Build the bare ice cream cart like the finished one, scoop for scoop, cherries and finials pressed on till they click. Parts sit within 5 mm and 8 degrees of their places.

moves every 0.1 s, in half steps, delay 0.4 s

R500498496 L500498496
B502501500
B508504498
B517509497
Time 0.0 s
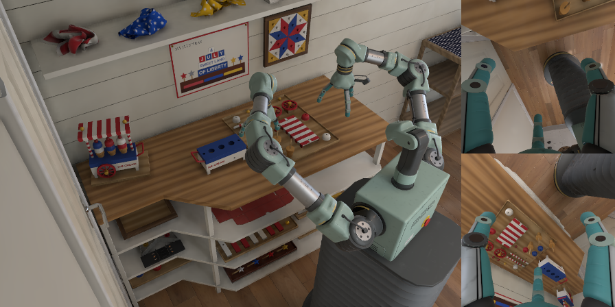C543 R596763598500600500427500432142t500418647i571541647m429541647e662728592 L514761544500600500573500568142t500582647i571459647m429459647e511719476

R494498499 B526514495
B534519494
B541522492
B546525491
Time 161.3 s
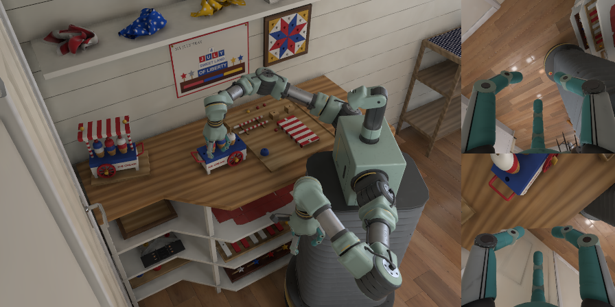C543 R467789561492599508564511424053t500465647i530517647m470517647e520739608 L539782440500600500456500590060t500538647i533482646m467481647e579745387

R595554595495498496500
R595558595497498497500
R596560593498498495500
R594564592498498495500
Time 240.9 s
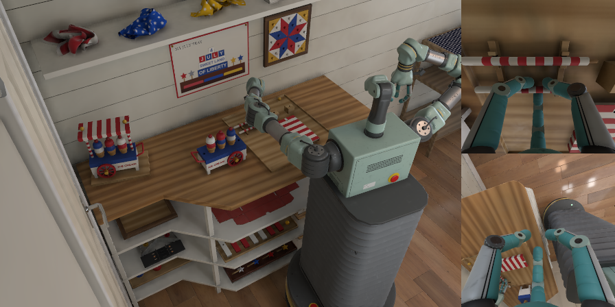C543 R667781627500600500469500405028t500478647i519511647m481511646e731746610 L513845666501600500550500587017t500516647i514493646m486492646e512774596

hold
Lt500497499i497500499m506504497
Lt500498499
L500494496i498499499m505503498
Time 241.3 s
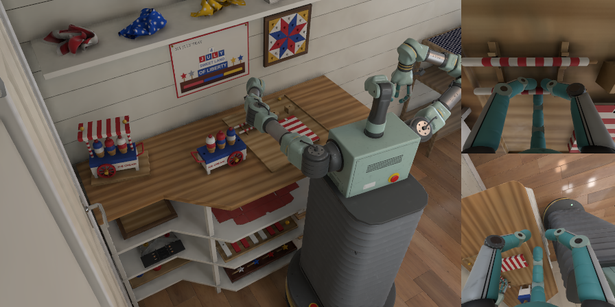C543 R667781627500600500469500405028t500478647i519511647m481511646e731746610 L513845665501600500550500587012t500514646i511495645m486492646e512774595

L500476496t500499499i499499499
L496454498503500499500m504503498
L478434505511496494500i499499500m504503498
L455422512521492488500t500499500
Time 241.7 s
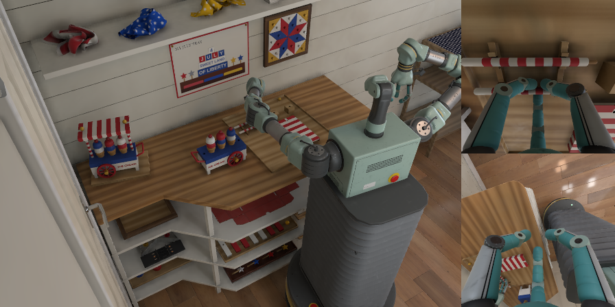C543 R667781627500600500469500405028t500478647i519511647m481511646e731746610 L513845665501600500550500587012t500513646i511495645m485491646e512774595

L428414509531488481500
L410410500536486475500
L397410484539484472500
L393412468540484470500
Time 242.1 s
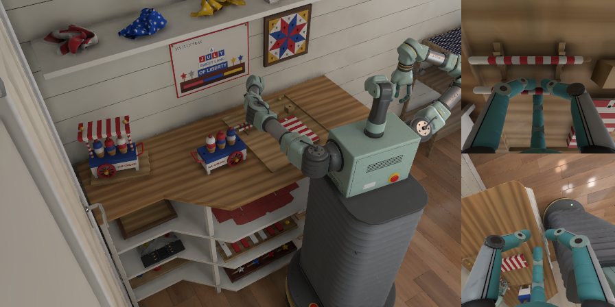C543 R667781627500600500469500405028t500478647i519511647m481511646e731746610 L512840666501600501550499587013t500514645i511495645m485491647e511771595

L392416452541486468500
L393420442541486468500
L394428429541486468500
L396432421539486467500
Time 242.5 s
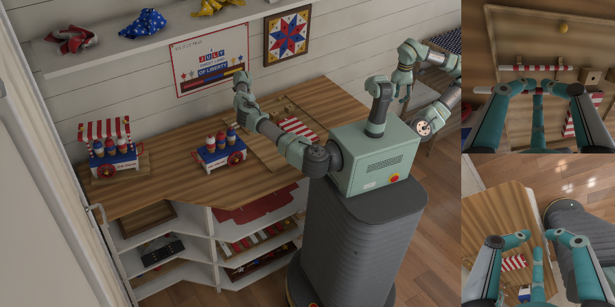C543 R667781627500600500469500405028t500478647i519511647m481511646e731746610 L501827668512598518543479588013t500514646i512495645m485491647e499767586

L398438415540486466500
L401440410538488465500
L405446405538488465500
L407448400538490465500
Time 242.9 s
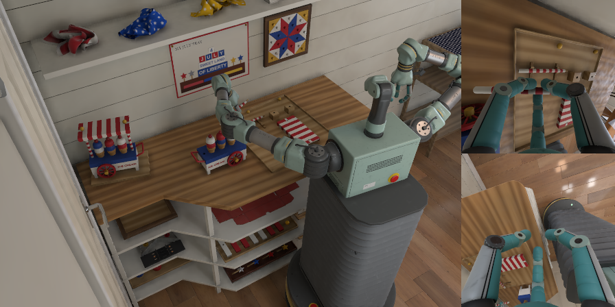C543 R667781627500600500469500405028t500478647i519511647m481511646e731746610 L485815661525589539530454584013t500514646i512495645m485491647e484767568

L411452397536490464500
L413456392537490462500
L420460388537492462500
L424464383537492462500
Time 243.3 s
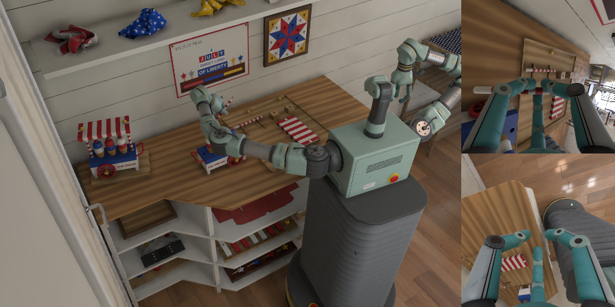C543 R667781627500600500469500405028t500478647i519511647m481511646e731746610 L470806649537573558514434574013t500514646i512495645m485491647e474771549

L433470379537494462500
L439476375535494461500
L454486371535496461500
L468494369535496463500
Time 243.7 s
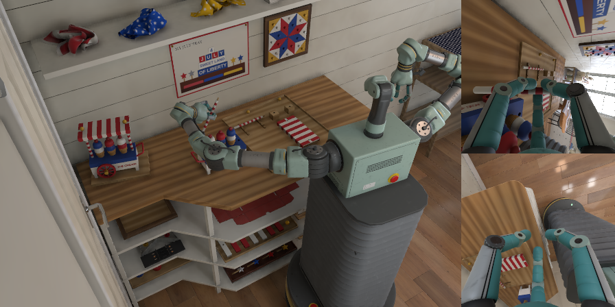C543 R666781627500600500469500405028t500478647i519511647m481511646e731746610 L456799633545552572496420560013t500514646i512495645m485491647e470775533

L491504381531498466500
L508512396528498469500
L522516424522500475500
L523514449515500483500
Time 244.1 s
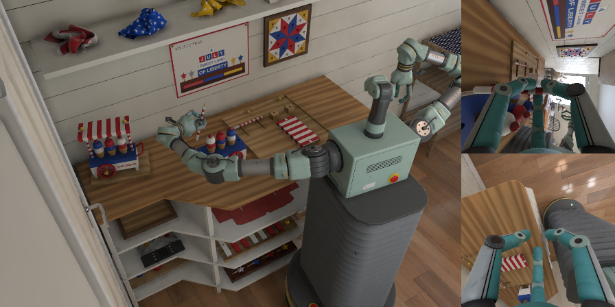C543 R666781627500600500469500405028t500478647i519511647m481511646e731746610 L446795615551528581477413544013t500514646i512495645m485491647e469779520

L520508472509500489500
Li498499499
hold
hold
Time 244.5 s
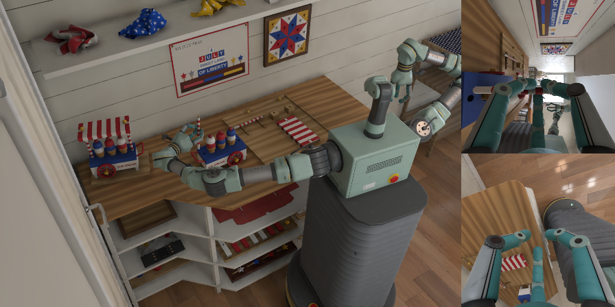C543 R666781627500600500469500405028t500478647i519511647m481511646e730746610 L445796599553506585462413530013t500514646i512495645m485491647e470781506

L505498498500502500500
hold
hold
hold
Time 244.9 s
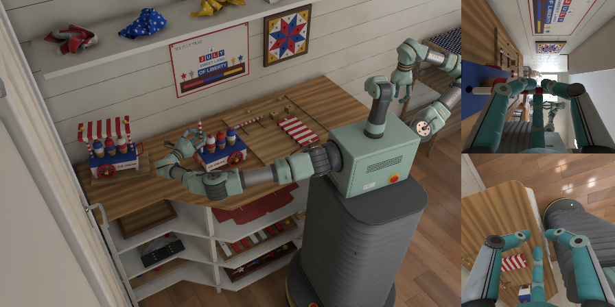C543 R666781627500600500469500405028t500478647i519511647m481511646e730746610 L447797595553500585458413526013t500514646i511495645m485491647e470781502

hold
hold
hold
hold
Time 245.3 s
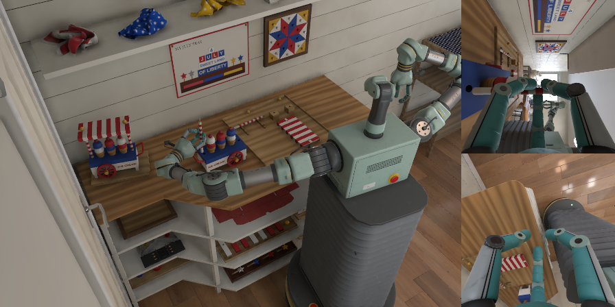C543 R666781627500600500469500405028t500478647i519511647m481511646e730746610 L448797595553500585458413527013t500514646i511495644m485491647e470781503

hold
L504496502
hold
hold
L504496500
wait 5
Lt500498499i499498500m503503498
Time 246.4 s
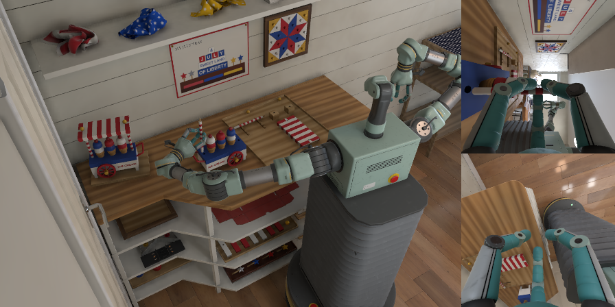C543 R666781627500600500469500405028t500478647i519511647m481511646e730746610 L448797596553500585458413527013t500514646i511495644m485491647e470781503

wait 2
L503504499501500498500
L504510502502500496500
L503516503503500495500
L503516503504500495500
L504512502
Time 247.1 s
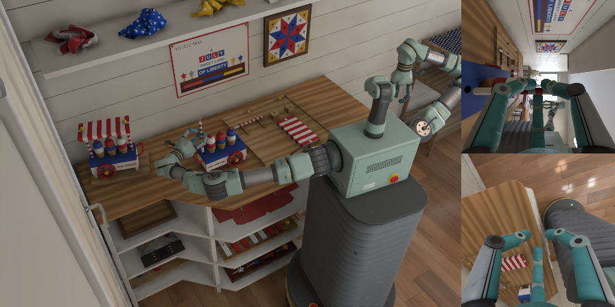C543 R666781627500600500469500405028t500478647i519511647m481511646e730746610 L448797596553500585458413527013t500513646i511495645m485491646e470781503

hold
hold
hold
hold
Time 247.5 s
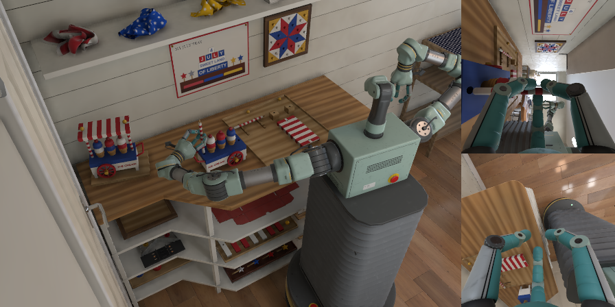C543 R666781627500600500469500405028t500478647i519511647m481511646e730746610 L448799596553498584456414526013t500513645i511495645m485491646e470783504

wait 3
L501498498
L502500496
L502504496
L503506497
L503508499
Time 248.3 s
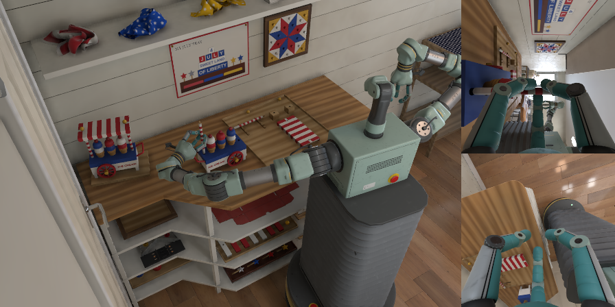C543 R666781627500600500469500405028t500478647i519511647m481511646e730746610 L448801596553497584455414525013t500513645i511495645m485491646e470784504

L503506499
hold
hold
hold
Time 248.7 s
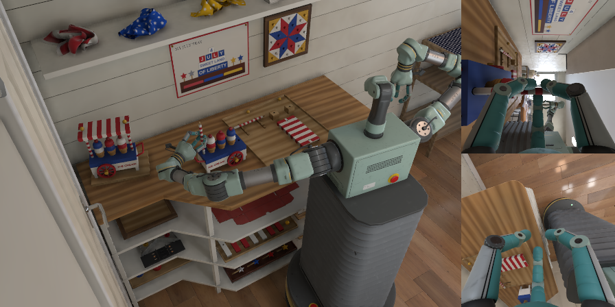C543 R666781627500600500469500405028t500478647i519511647m481511646e730746610 L448802596553497584455414525013t500513645i511495645m485491646e470784505

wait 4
L503506499
L503514499
L503520499
L503520497
L503516497
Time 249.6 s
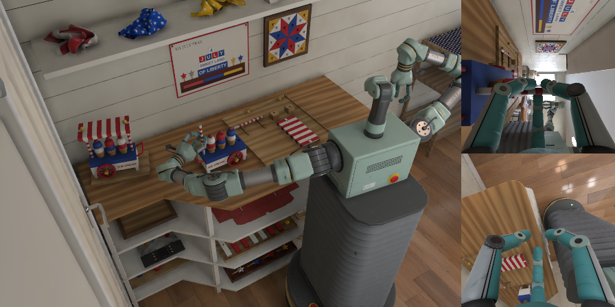C543 R666781627500600500469500405028t500478647i519511647m481511646e730746610 L448803596553497584455414525013t500513645i511495645m485491646e470785505

L503510497t500499500i499499500m503502499
L503504499i499500500m501501500
Lt500501500i501500500m499500500
Lt500503500i502499500m498499500
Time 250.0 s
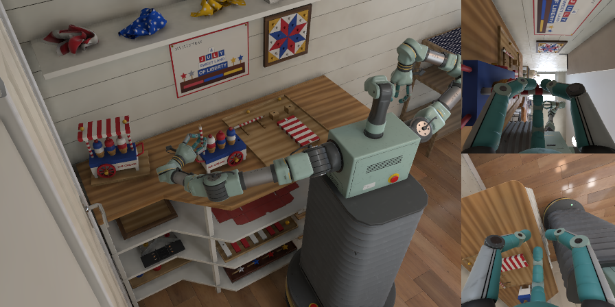C543 R666781627500600500469500405028t500478647i519511647m481511646e730746610 L448805596553497584455414525013t500513645i511495645m485491646e471786506

Lt500504500i503498500m497498500
Lt500505500i504497500m496498500
Lt500506500i505496501
Li505496502
